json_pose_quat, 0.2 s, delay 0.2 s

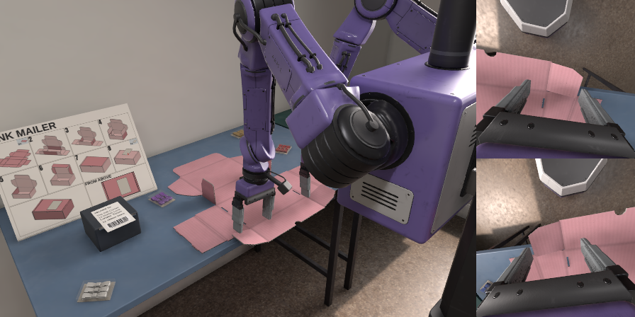R 388 -123 54, 0 -9 -100, 1 100 -9, 94. L 389 140 54, 0 9 -100, 0 100 9, 94. Base. Camera -206 669 650, 69 -56 -46, -64 -76 -3
{"right": {"position": [0.388, -0.123, 0.054], "rotation": [0.000, 0.004, 0.999, -0.043], "gripper": 0.094}, "left": {"position": [0.389, 0.140, 0.054], "rotation": [0.001, 0.001, 0.999, 0.045], "gripper": 0.094}, "base": [0.000, 0.000, 0.000]}

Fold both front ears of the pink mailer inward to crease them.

{"right": {"position": [0.389, -0.179, 0.044], "rotation": [-0.002, 0.000, 0.983, 0.183], "gripper": 0.066}, "left": {"position": [0.389, 0.197, 0.044], "rotation": [-0.002, 0.005, 0.983, -0.183], "gripper": 0.066}}
